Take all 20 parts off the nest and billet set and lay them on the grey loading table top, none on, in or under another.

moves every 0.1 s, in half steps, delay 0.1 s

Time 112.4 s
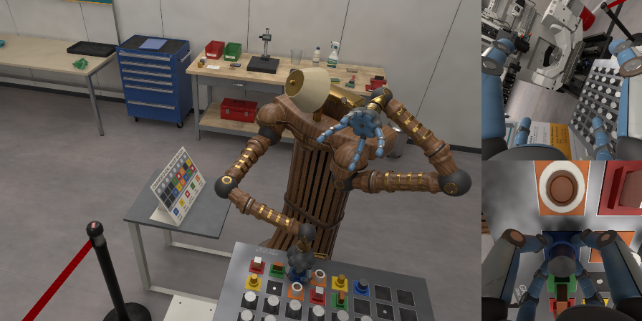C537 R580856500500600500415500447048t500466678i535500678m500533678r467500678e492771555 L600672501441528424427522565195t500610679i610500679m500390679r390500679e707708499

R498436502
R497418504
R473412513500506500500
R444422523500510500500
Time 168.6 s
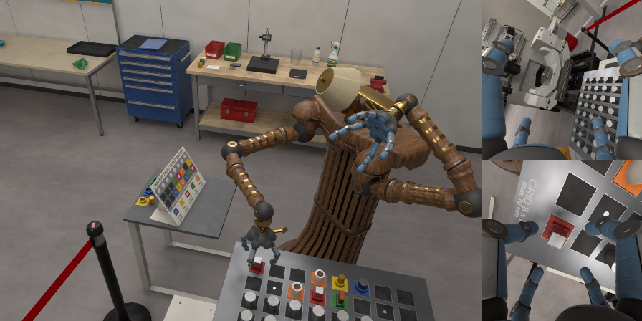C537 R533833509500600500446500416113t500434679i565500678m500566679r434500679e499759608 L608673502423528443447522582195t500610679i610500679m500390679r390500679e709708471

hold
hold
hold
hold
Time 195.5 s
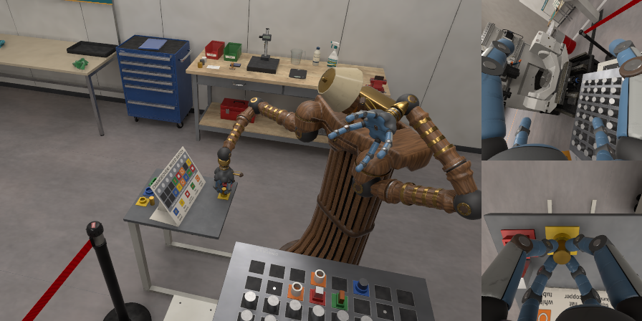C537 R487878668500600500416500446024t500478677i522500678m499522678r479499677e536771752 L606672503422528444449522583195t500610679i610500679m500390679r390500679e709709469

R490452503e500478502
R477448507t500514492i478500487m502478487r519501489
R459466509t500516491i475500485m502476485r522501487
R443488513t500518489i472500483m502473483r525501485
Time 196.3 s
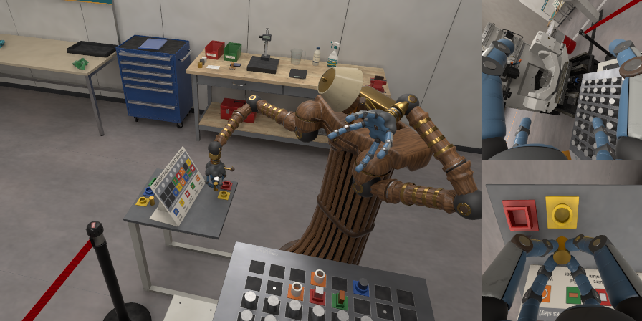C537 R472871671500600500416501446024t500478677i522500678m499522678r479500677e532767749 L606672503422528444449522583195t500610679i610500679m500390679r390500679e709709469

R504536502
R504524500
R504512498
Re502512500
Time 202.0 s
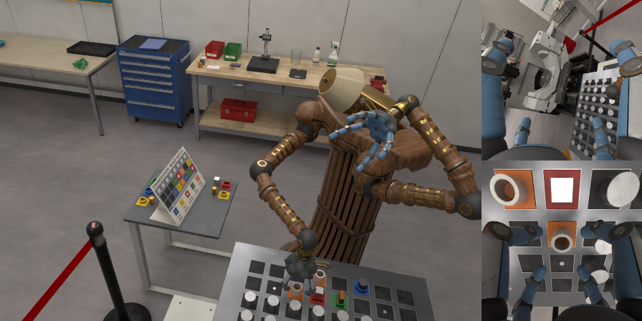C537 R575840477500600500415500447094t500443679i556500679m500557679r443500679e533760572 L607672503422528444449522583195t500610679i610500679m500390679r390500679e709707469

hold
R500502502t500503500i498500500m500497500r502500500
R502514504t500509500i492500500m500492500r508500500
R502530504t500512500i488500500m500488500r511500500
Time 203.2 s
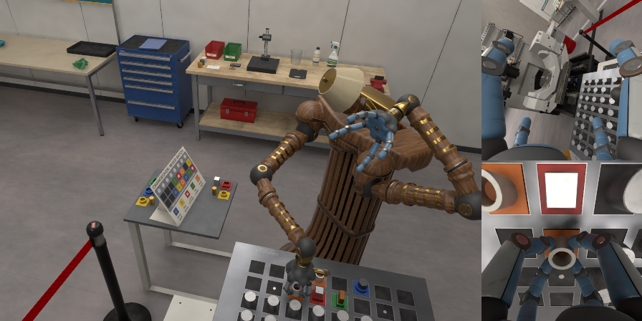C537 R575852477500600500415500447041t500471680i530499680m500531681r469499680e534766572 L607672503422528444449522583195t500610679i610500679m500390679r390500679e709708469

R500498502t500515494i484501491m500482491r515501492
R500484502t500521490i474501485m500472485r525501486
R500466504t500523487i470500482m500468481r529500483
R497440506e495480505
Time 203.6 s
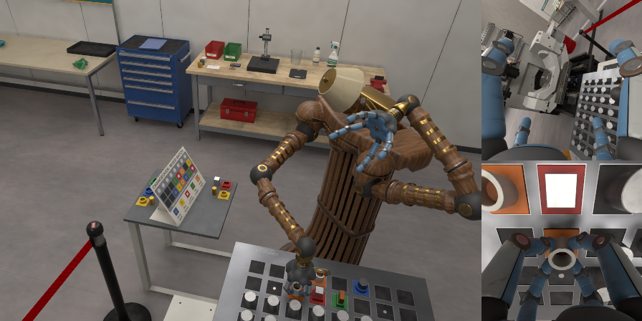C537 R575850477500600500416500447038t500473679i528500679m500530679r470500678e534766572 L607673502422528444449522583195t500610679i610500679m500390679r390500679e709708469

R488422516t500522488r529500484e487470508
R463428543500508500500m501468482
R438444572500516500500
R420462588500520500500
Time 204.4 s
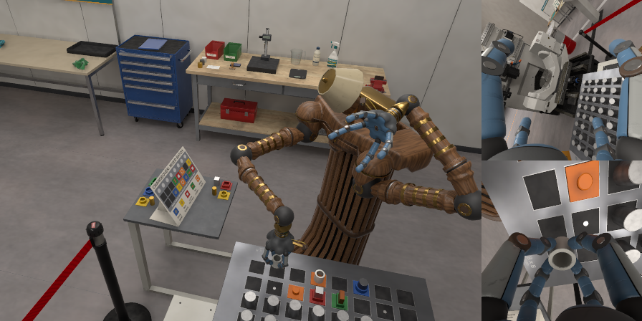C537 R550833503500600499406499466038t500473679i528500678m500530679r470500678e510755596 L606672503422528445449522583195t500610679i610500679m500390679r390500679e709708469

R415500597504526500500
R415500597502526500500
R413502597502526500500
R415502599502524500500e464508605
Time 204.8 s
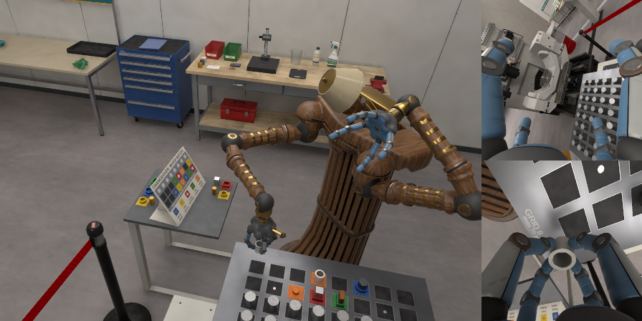C537 R532833523500600499401500485038t500473679i528500678m500530679r471500678e498754619 L607672503422528445449522583195t500610679i610500679m500390679r390500679e709708469

R417502599502524500500e471508606
R422504600502526500500
R422506600502526500500
R424506602500526500500
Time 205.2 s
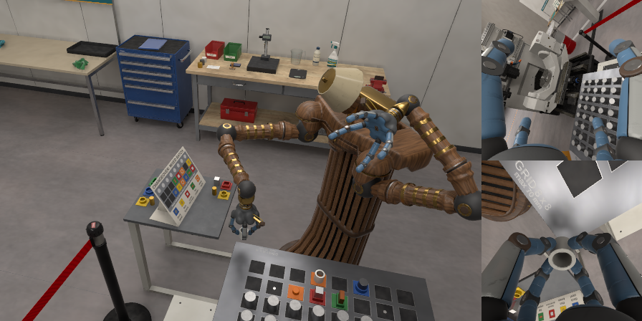C537 R513834544500600500400500505038t500473679i528500678m500530679r471500678e491755643 L607672503422528445449522583195t500610679i610500679m500390679r390500679e709708469

R426508604500526500500
R430508607502526500500
R432510607502526500500
R437514608502524500500
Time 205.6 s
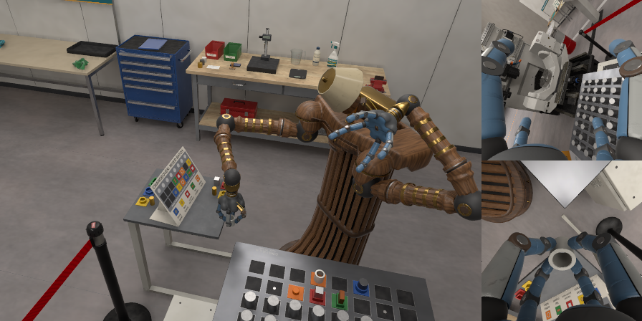C537 R497836567500600500403500524038t500473679i528500678m500530679r471500678e490754668 L607672503422528445449522583195t500610679i610500679m500390679r390500679e709709469

R441518610502524500500
R445520613500526502500
R452522617500526502500e528518599
R458526618502526500500e534518599
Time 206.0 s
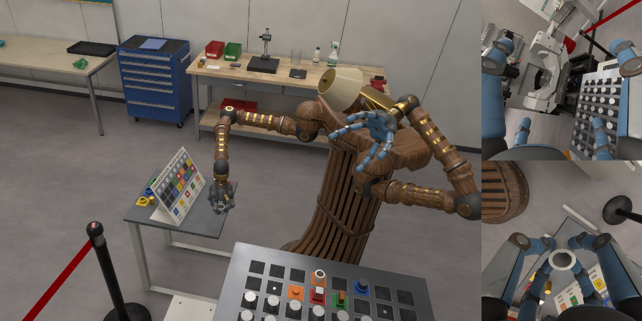C537 R484840591500600499410500543038t500473679i528500678m500530679r471500678e494755691 L607672503422528445449522583195t500610679i610500679m500390679r390500679e709709469

R464530617502526500500
R468532619500524500500
R468528617500524500500
R468532619502526500500
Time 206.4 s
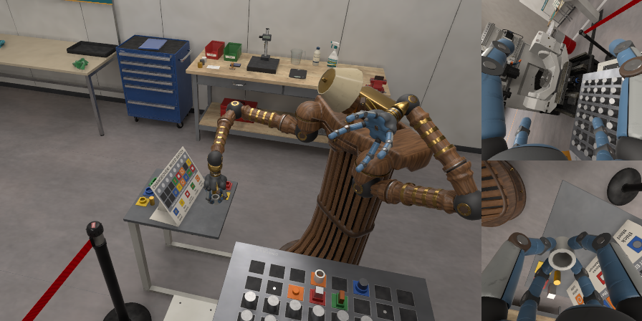C537 R476847617500600499419501559038t500473679i528500678m500530679r471500678e503758714 L606672503422528444449522583195t500610679i610500679m500390679r390500679e709709469

R468530617502526502500
R468530619500526502500
R468530619500526500500e554522566
R468532617502524500500
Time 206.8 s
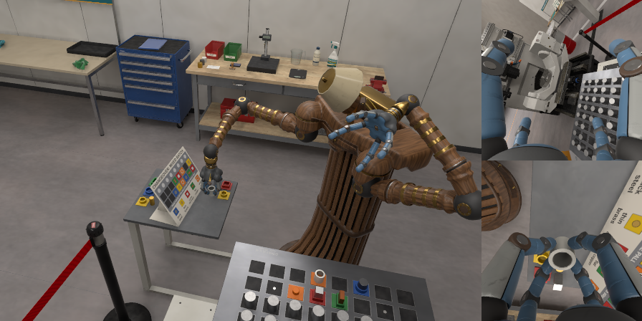C537 R468854643500600500433500574038t500473679i528500678m500530679r471500678e514761731 L606672503422528444449522583195t500610679i610500679m500390679r390500679e709709469

R470534615502524500500
R473538606500520502500
R477544591500512502500
R485558562
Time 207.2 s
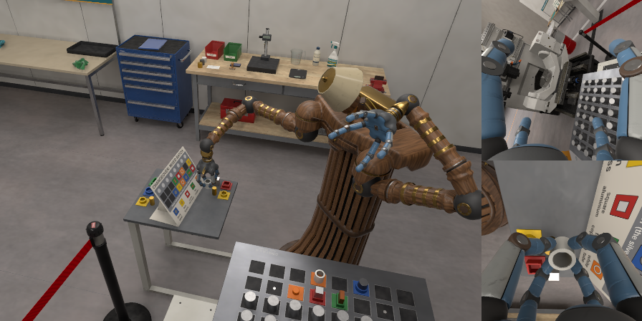C537 R461863667500600499445501584038t500473679i528500678m500530679r471500678e525765743 L606672503422528444449522583195t500610679i610500679m500390679r390500679e709709469

R492566533502502502500
R497566510
R500556500
R502542498
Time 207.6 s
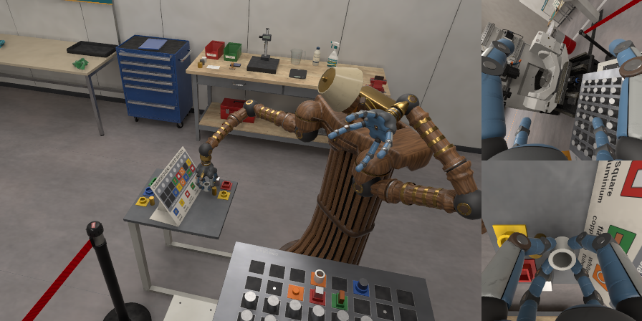C537 R459877674500600500447500585038t500473679i528500678m500530679r471500678e528772745 L606672503422528444449522583195t500610679i610500679m500390679r390500679e709709469

R504530500e502528496
R504514502e502518498
hold
R502498500500500500500
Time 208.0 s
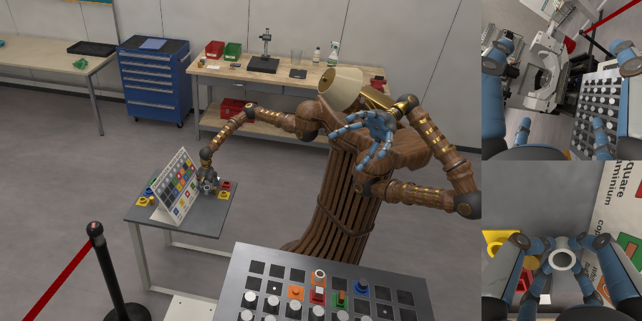C537 R459883674500600500447500585038t500473679i528500678m500530679r471500678e528777744 L606672503422528444449522583195t500610679i610500679m500390679r390500679e709708469

hold
Rt500516492i477499488m500475487r522499489
R502500500t500506498i492500497m500491497r508500497
Rt500499500i501500500m500501500r499500500
Rt500499500i501500500m500501500r499500500
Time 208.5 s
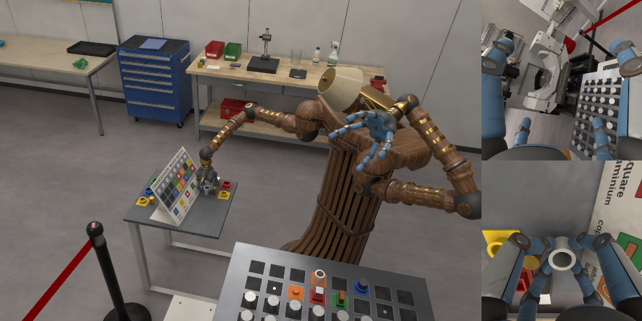C537 R459883674500600500447500585039t500472679i529500679m500531679r470500679e528777744 L606672503422528444449522583195t500610679i610500679m500390679r390500679e709708469

R502500500t500498499i501500499m500501499r499500499
R502498500t500498499i502500499m500502499r498500499
R502492500t500494500i505500500m500505500r495500500
R502476500t500489500i512500500m500511500r488500500
R502456498t500485500i515500501m500514500r484500501
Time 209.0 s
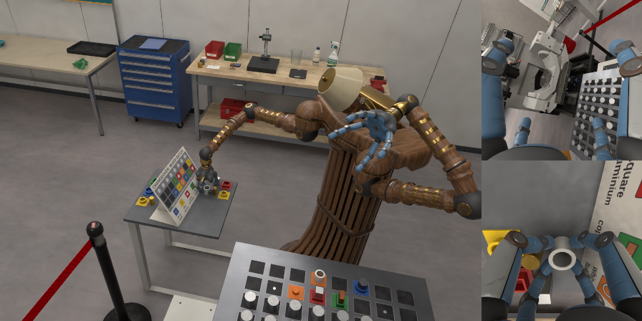C537 R459882674500600500447500585050t500467679i533500678m500536679r465500678e528776744 L606672503422528444449522583195t500610679i610500679m500390679r390500679e709708469

R505432489t500483500i517500501m500516500r482500501
R509416475500498500500t500483500i518500500m500517500r482500500
R519420439500492500500t500487500i514500500m500513500r487500500
R529436406500484498500t500492500r493500500
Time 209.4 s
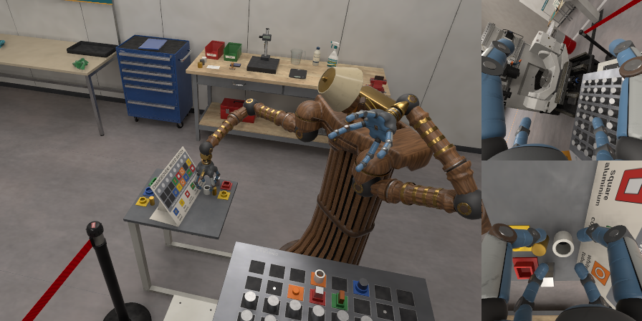C537 R460869671499600500446500584085t500448679i551500679m500552679r447500679e528769745 L606672503422528444449522583195t500610679i610500679m500390679r390500679e709708469

R533452387500480498500r498500500e450486452
R536460381500480500500
R536464381500478500500
R536462383500478500500
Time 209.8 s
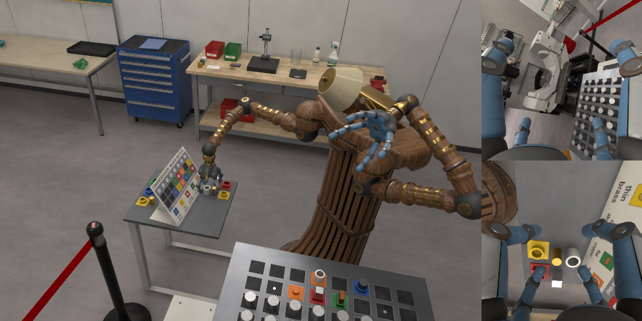C537 R466858648500600500435500576100t500440679i559500679m500560679r440500679e518763736 L606672503422528444449522583195t500610679i610500679m500390679r390500679e709708469

R536462383500480498500
R536464383498480498500
R534464383498480500500e450494417
R536464383500478500500e449496410
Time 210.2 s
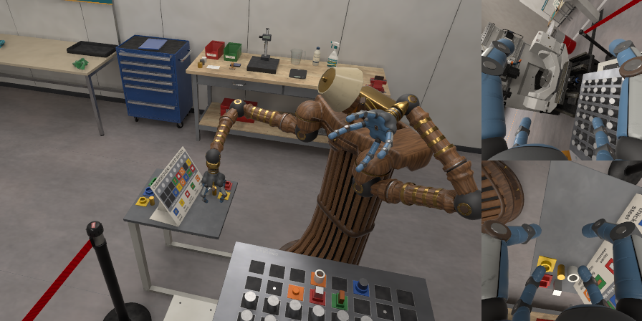C537 R474850622500600500424500565100t500440679i559500679m500560679r440500679e506760719 L606672503422528444449522583195t500610679i610500679m500390679r390500679e709708469

R538464385500478500500
R543464386498480500500
R551466389498480500500
R562472394500478498500
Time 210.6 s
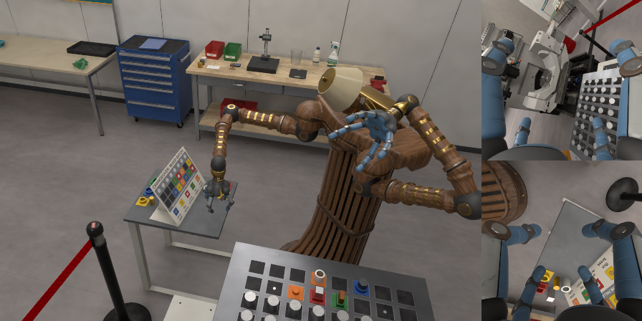C537 R482842597499600500415499552100t500440679i559500679m500560679r440500679e496757699 L606672503422528444449522583195t500610679i610500679m500390679r390500679e709708469

R572476399500478498500
R579478404498480500500
R588480411498480500500
R593484416498480500500
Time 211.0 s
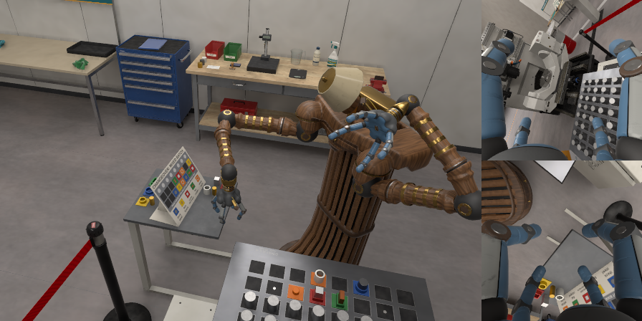C537 R497837574500600501407500538100t500440679i559500679m500560679r440500679e491754677 L607672503422528444449522583195t500610679i610500679m500390679r390500679e709708469

R597488422498478500500e496508402
R602490425498478498500
R604492429498480498500
R607492433500480500500
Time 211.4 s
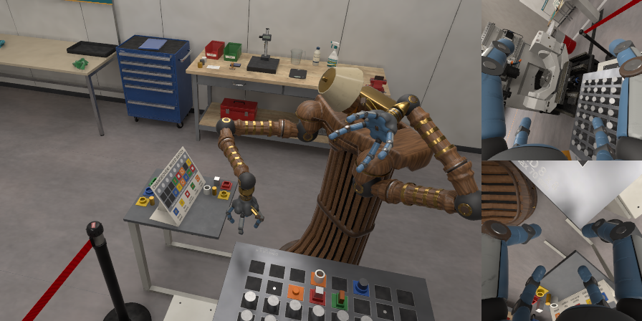C537 R519834555500600500402500522100t500440679i559500679m500560679r440500679e490754655 L607672502422528444449522583195t500610679i610500679m500390679r390500679e709708469

R609494436500478500500
R612496440498480498500
R612498444498480498500
R612498444498478500500
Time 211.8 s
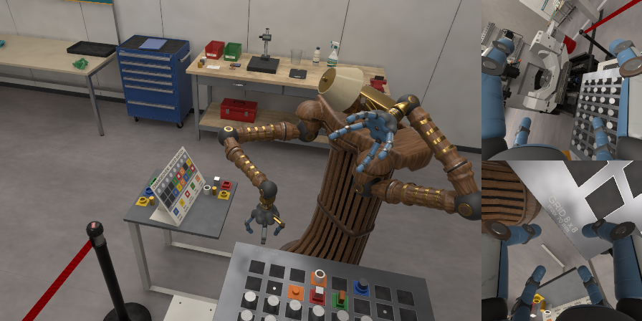C537 R543833541500600501400500507100t500440679i559500679m500560679r440500679e493754632 L607673502422528444449522583195t500610679i610500679m500390679r390500679e709708469

R614498444498478500500
R614498444500480498500
R614498444500480498500
R612498444498480498500
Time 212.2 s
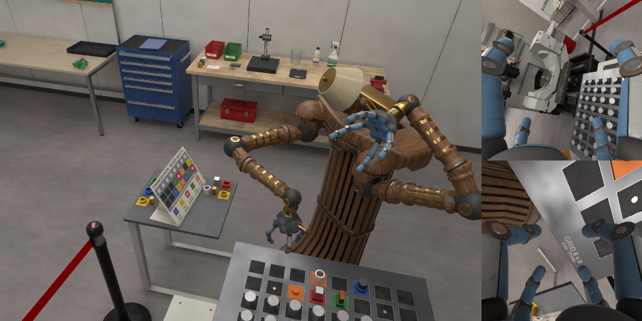C537 R567833528500600501400500491100t500440679i559500679m500560679r440500679e503754608 L607672503422528444449522583195t500610679i610500679m500390679r390500679e709708469

R612496444498478498500e565514405
R614496444498478500500
R614498444498480500500
R614498444498480498500
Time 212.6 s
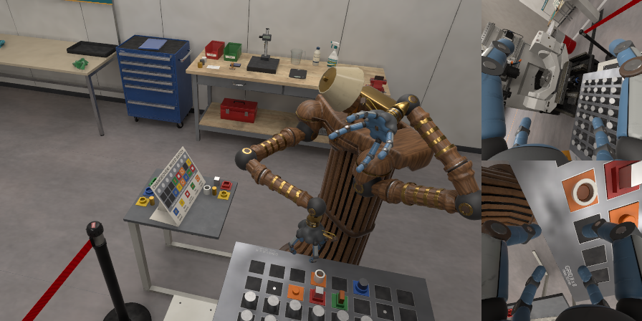C537 R592833514500600501403500475100t500440679i559500679m500560679r440500679e518755586 L607672503422528444449522583195t500610679i610500679m500390679r390500679e709707469

R612498444498480498500
R612498444498480500500
R614498444498478500500
R614498444496478498500
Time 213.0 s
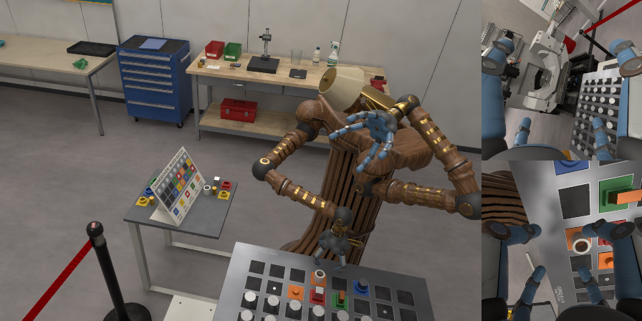C537 R617833502499600502408500460100t500440679i559500679m500560679r440500679e538756568 L607672502422528444449522583195t500610679i610500679m500390679r390500679e709707469

R608502447496482498500
R601506449498486498500
R585514457498492498500
R567522468
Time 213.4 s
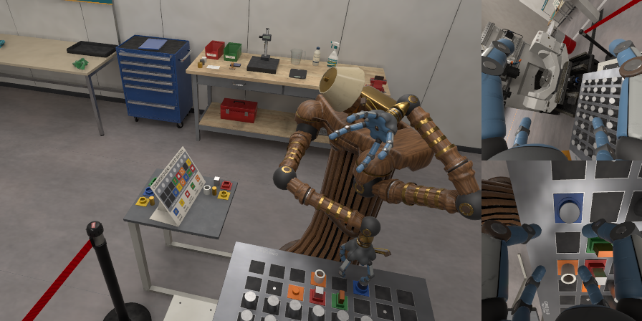C537 R641834489500600502415501448100t500440679i560500679m500560679r440500679e562757556 L607672503422528444449522583195t500610679i610500679m500390679r390500679e709707469

R540528481
R519528492496500500500
R506516497
hold
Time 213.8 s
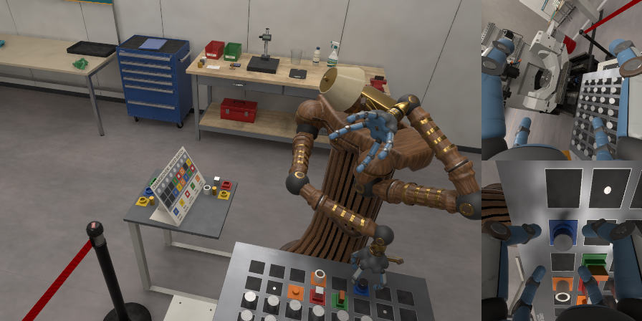C537 R652839484500600501416500446100t500440679i560500679m500560679r440500679e574760552 L607672502422528444449522583195t500610679i610500679m500390679r390500679e709707469

R500498502
hold
hold
hold
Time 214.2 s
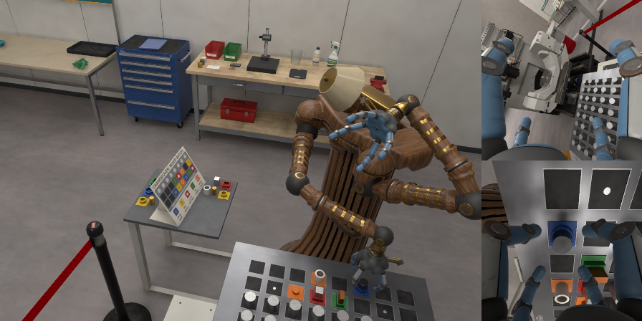C537 R652840484500600500416500446100t500440679i560500679m500560679r440500679e574760552 L607672503422528444449522583195t500610679i610500679m500390679r390500679e709707469

R498498504
R499500506
hold
hold
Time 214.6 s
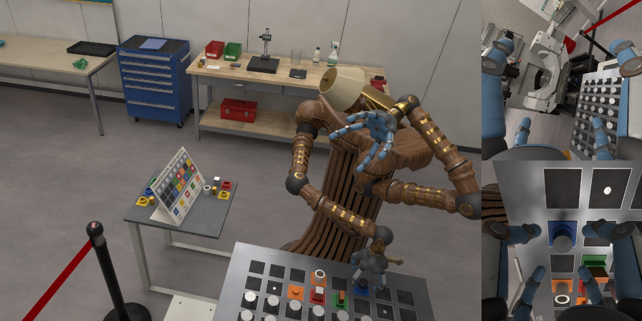C537 R651840484500600500416500446100t500440679i560500679m500560679r440500679e573760552 L607672503422528444449522583195t500610679i610500679m500390679r390500679e709707469

hold
R502518502t500506500i494500500m500494500r506500500
R502540502t500511500i488500500m500488500r511500500
R502552502t500512500i488500500m500488500r512500500
R502554502t500512500i487500500m500487500r512500500
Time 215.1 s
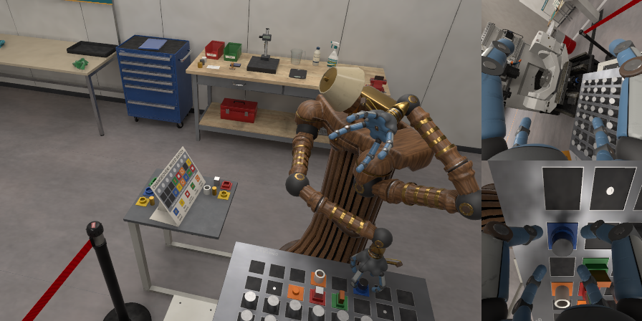C537 R652845484500600500415500447090t500446679i554500679m500555679r445500679e574763552 L607672503422528444449522583195t500610679i610500679m500390679r390500679e709707469

R502546502t500512500i487500500m500487500r512500500
R500532504t500512500i487500500m500487500r512500500
R500516504t500512500i487500500m500487500r512500500
Rt500512500i488500500m500488500r512500500
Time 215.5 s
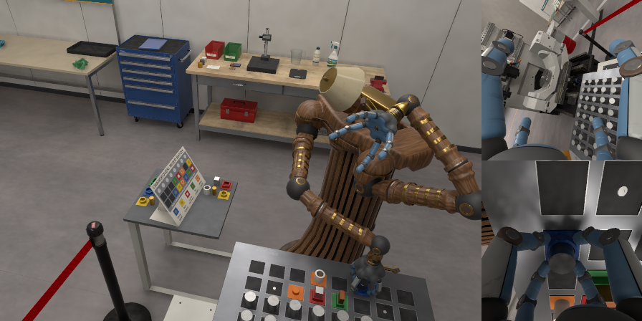C537 R652855484500600500416500446058t500462679i539500679m500539679r460500679e575768552 L607672502422528444449522583195t500610679i610500679m500390679r390500679e709707469

Rt500503498i493500497m500494497r505500498
Rt500510493i482500490m501482490r514500492
R498498502t500518489i472500483m501472483r524500485
R500482502t500520490i470500483m501471484r526500486
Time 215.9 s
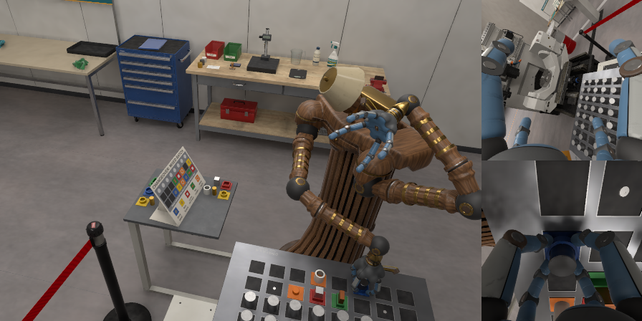C537 R652856484500600500416500446049t500466679i535500680m499535679r466500679e575769552 L607672503422528444449522583195t500610679i610500679m500390679r390500679e709707469

R500462504
R500436504
R495414507
R468410520
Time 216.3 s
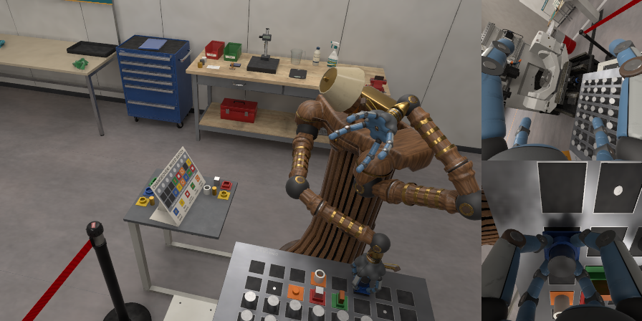C537 R652849484500600500416500446048t500466678i534500679m499534678r467500678e574765552 L607672502422528444449522583195t500610679i610500679m500390679r390500679e709707469

R436420536
R408446552
R392470559
R387488562
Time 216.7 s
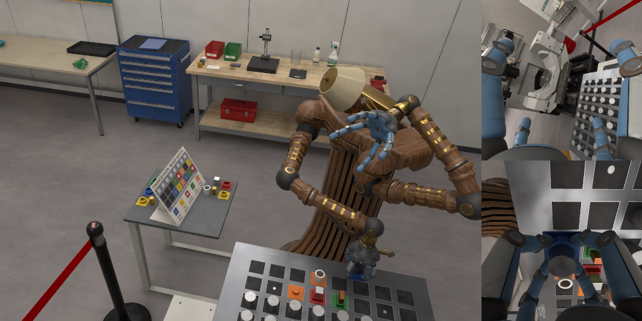C537 R639833490500600499416499446048t500466678i534500679m499534678r467500678e559756557 L607672502422528445449522583195t500610679i610500679m500390679r390500679e709707469

R389496562
R391498562
R391498562e408506570
R389498562m502472485r525501487
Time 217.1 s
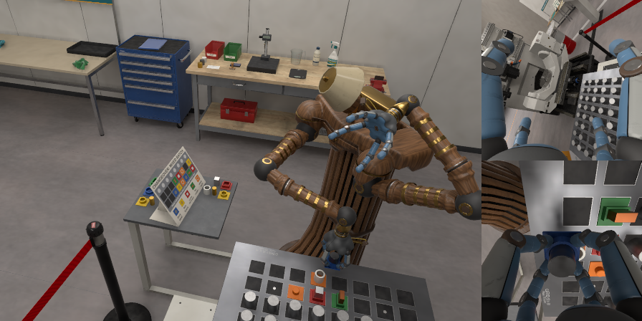C537 R615832503500600499416499446048t500466678i534500679m499534678r467500678e535754571 L607672503422528445449522583195t500610679i610500679m500390679r390500679e709707469

R387498562
R387496562
R389496562
R391496562
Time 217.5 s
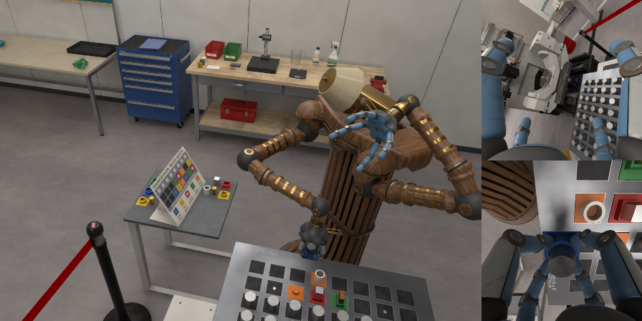C537 R590833516500600499416500446048t500466678i534500679m499534678r467500678e515754589 L607672503422528445449522583195t500610679i610500679m500390679r390500679e709708469

R389498562
R389498562
R389496562
R390496560
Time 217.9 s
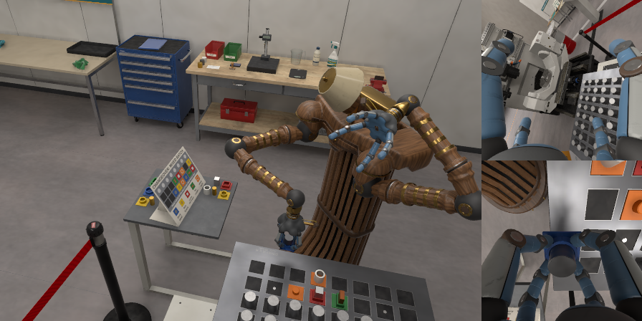C537 R565833529500600499416500446048t500466678i534500679m499534678r467500678e501753611 L607672503422528445449522583195t500610679i610500679m500390679r390500679e709708469

R391496562
R391498564t500520490m503472485
R393498563
R395500567e482510597
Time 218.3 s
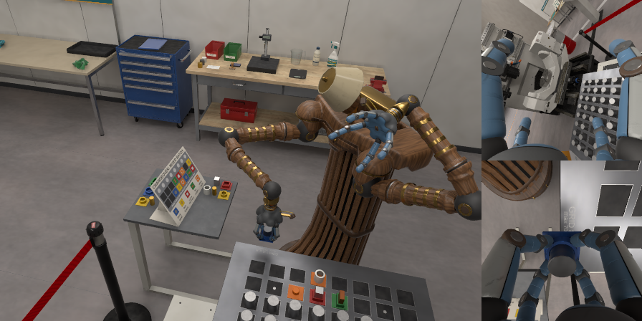C537 R541833542500600500416500446048t500466678i534500679m500534678r467500678e493753634 L607672503422528445449522583195t500610679i610500679m500390679r390500679e709708469

R396500571e486512600
R400504575e492500600
R403508578
R407508584
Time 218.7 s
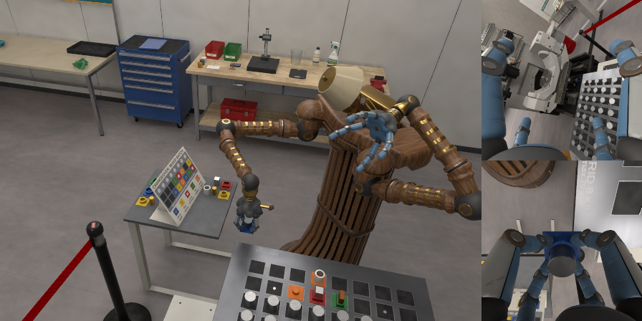C537 R518835557500600500416500446048t500467678i534500679m500534678r467500677e490754657 L607673503422528445449522583195t500610679i610500679m500390679r390500679e709708468

R414512589
R421518594
R429522599
R440526606
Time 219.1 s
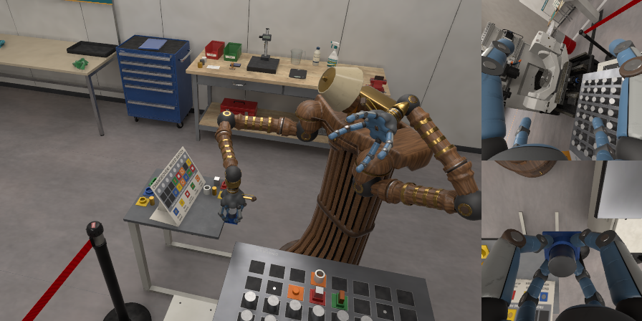C537 R498839576500600500416500446048t500467678i534500679m500534678r467500677e491755679 L607672503422528445449522583195t500610679i610500679m500390679r390500679e709708468

R451530611
R467534613e532518599
R480538615e540524600
R486542617e546522597
